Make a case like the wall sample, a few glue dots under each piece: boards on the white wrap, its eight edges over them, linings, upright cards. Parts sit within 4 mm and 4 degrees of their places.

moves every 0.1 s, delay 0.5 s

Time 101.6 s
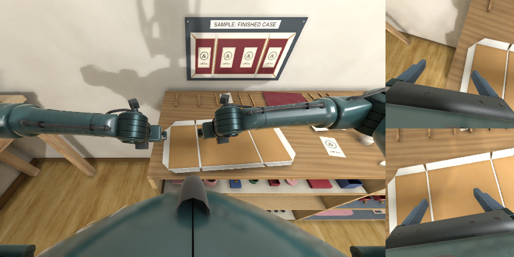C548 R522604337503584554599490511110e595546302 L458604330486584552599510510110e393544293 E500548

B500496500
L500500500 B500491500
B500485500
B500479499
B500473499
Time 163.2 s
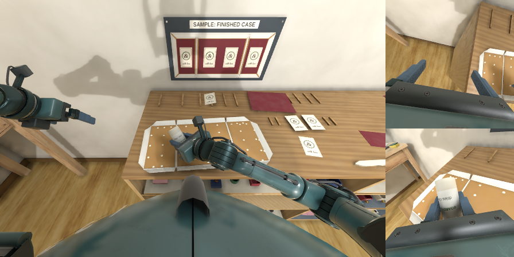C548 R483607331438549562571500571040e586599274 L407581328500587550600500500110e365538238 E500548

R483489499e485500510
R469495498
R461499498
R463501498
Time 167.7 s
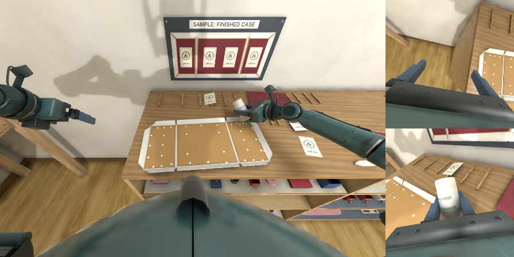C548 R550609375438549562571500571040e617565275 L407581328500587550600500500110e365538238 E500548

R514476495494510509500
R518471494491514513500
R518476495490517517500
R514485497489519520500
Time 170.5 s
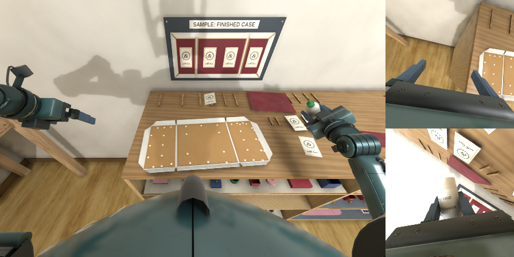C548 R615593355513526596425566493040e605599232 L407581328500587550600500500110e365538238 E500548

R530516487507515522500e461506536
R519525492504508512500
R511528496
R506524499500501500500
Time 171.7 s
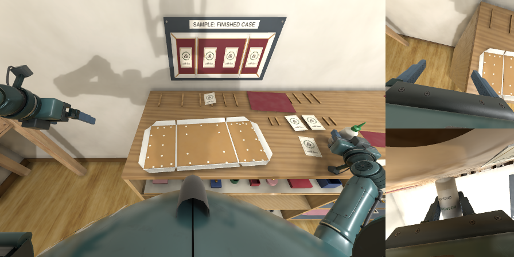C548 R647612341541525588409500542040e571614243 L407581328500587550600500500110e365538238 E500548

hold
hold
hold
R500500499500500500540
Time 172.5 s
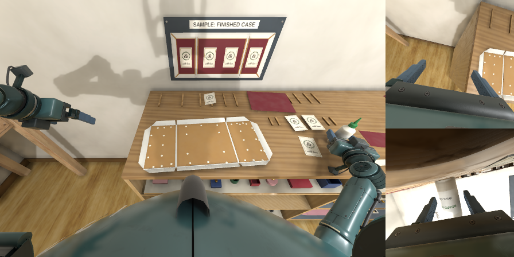C548 R647613341541525588409500542065e571614243 L407581328500587550600500500110e365538238 E500548

R490471480500499499500
R491468482499499497500
R491460485498497493500
R490454489496495489500
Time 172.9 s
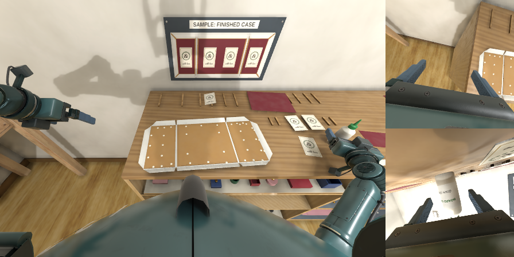C548 R646610338541525588409500542091e570614242 L407581328500587550600500500110e365538238 E500548

R488460495492492483500
R485473501487488478500e536491485
R483484504483486475500e541488482
R482490505481485474500e540485484
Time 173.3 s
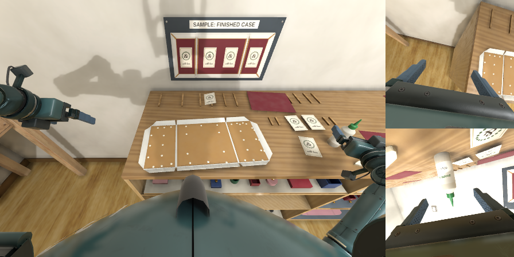C548 R641596330541525588409504541110e568615238 L407581328500587550600500500110e365538238 E500548

R480494506480484473500e539482487
R479496506480484473500e538479489
R480499505482483474500e537477490
R480499505484481474500e536475491
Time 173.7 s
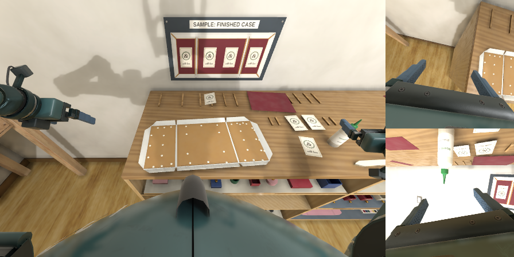C548 R636581329535528590409534525110e579612234 L407581328500587550600500500110e365537238 E500548

R480500504485480475500
R480501503484479475500
R480502502484478475500
R480502502485478475500
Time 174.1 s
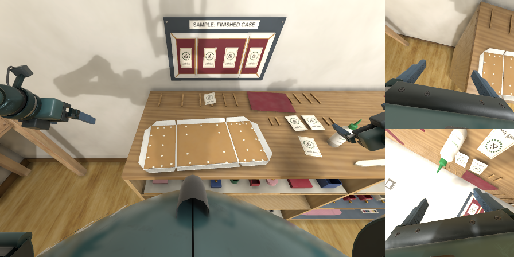C548 R628579331527542587429570489110e596605228 L407581328500587550600500500110e365538238 E500548

R481502501486478476500
R481502500487476476500e525465502
R481502499488474477500
R482501499488474477500
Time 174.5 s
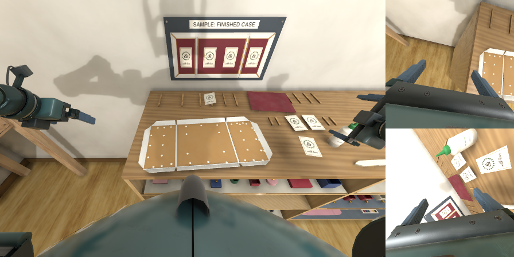C548 R619579332519553582469583453110e611593225 L407581328500587550600500500110e365538238 E500548

R482501499488474477500
R483502498488474478500
R483502497489473479500
R483502497490471480500
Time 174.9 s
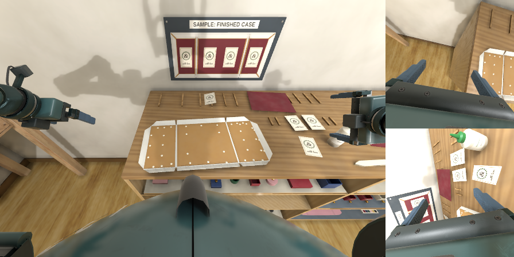C548 R611580332512564576519574435110e623579226 L407581328500587550600500500110e365538238 E500548

R484502496491470481500
R485501496491470482500
R485501496491471482500
R486501496492473483500
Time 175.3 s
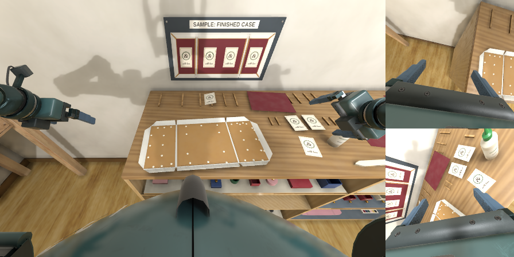C548 R603580332507574567565547441110e630564230 L407581328500587550600500500110e365538238 E500548

R490501497494480488500
R493500498496486492500
R497500499498493496500
hold
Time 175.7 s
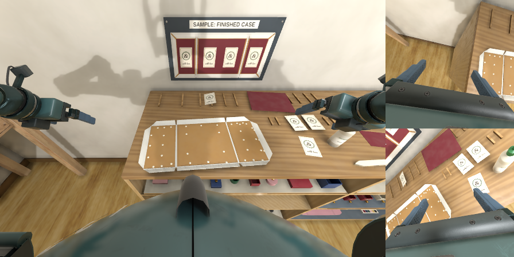C548 R595581330500583556597514478110e634547236 L407581328500587550600500500110e365538238 E500548

hold
hold
hold
hold
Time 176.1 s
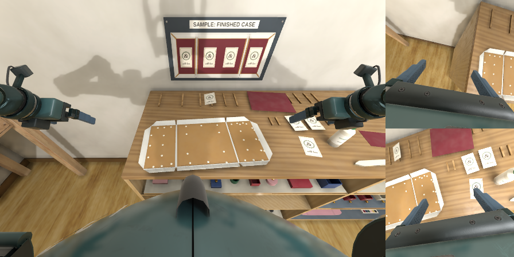C548 R592581329500587550600500501110e635538240 L407581328500587550600500500110e365538238 E500548

hold
hold
Re500507501 Le500500499
hold
R500499500e498518503
Re498523502
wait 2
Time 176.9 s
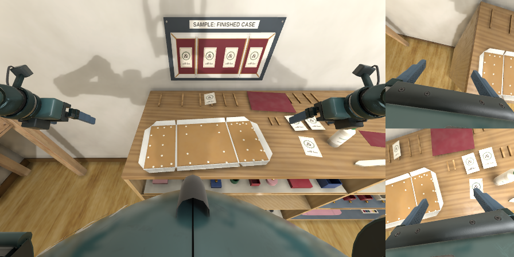C548 R592581329500587550600500500110e635539240 L407581328500587550600500500110e365538238 E500548

hold
R498504502498500501460e499505506 L506504501498500499460
R495510505495499502460 L514510502495500498460
R490519510492498504460 L525519505491500495460
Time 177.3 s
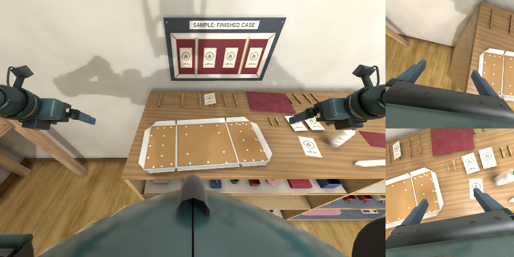C548 R592582329499587550600500501110e634546240 L407582328500587550600500500110e365538238 E500548

R485527513488497506460 L535526507489500493460
R482532515485496506460 L542531507487500493460
R481533516485496506460 L544531507486500492460e513502548
R480534516485496507468 L544532507485500492500e517503547
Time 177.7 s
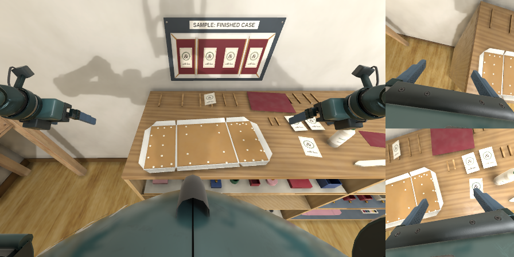C548 R592582329499587549600501501109e634547241 L408582328501587549600499500107e365537239 E500548

R480533515484496507500 L544531507485500492500e520506545
R481532515485496507500 L544531506485500492500e523511542
R482532514486496507500 L542530506487500492500e524513537
R486531510490497505500 L532529505490500494500e521512529
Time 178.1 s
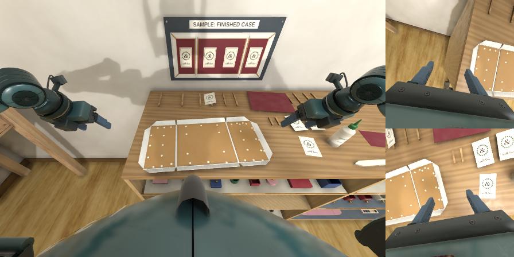C548 R586593334491594533600508504072e628563254 L422592330508593535600491501071e368538255 E500548

R492527506494498502500 L520528503494500496500
R497521503 L510522501497500498500
R498516501 L504517500
R495510499 L505509501
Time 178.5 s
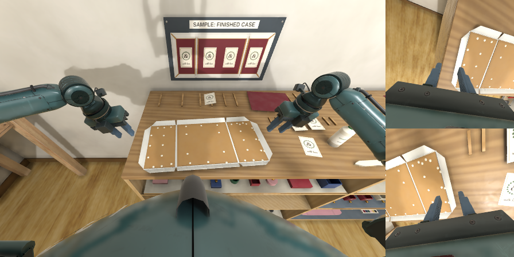C548 R576610341478597507597522507040e614575272 L443608334521597510597478505040e379543279 E500548

R492503499500501501500 L508503501
R492498499 L507497501
R494495500 L505494500
R492493500 L507492500
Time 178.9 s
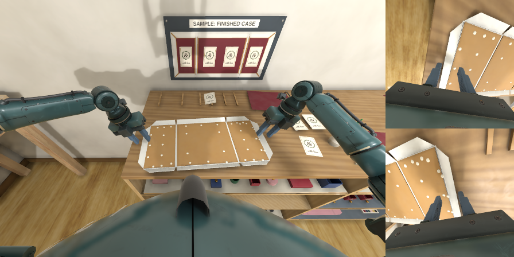C548 R573618343475597497596526508040e611578275 L451617334526597501596474507040e384546284 E500548

R490494499 L509494500
R492496499 L508496501
R491497499500500500500 L509497501
R490500500 L510500501
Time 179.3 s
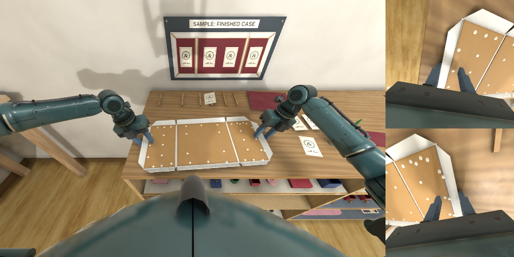C548 R571620343475597498596525507042e610579275 L453619335525597502596475508041e385546286 E500548

R489503500 L511503501
R489505499 L511506501
R491506499 L509506501
R495506500 L505506500
